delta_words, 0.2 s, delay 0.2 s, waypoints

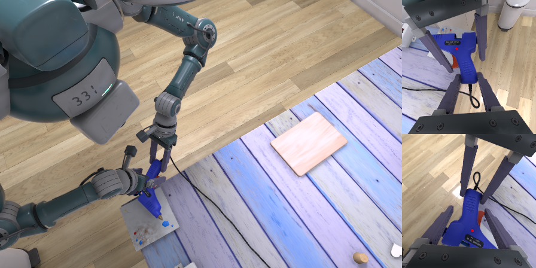R -186 791 246, 23 90 37, 93 -9 -36, 76. L -165 787 282, -25 86 -45, -79 9 61, 40. Camera 865, -3 90 44, 100 3 0

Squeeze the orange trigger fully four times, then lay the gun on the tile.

R left 11 up 28 near 17 tipaway 0 L up 1 near 4 cw 1 close 9
